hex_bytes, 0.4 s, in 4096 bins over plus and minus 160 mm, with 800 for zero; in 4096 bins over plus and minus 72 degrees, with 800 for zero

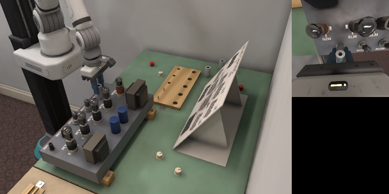R -224 661 891, 1 100 0, -44 0 -90, 27. Base. Camera 795, -3 62 78, 100 6 0

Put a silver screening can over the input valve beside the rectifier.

7F67FD8397FB805800FF1800800800
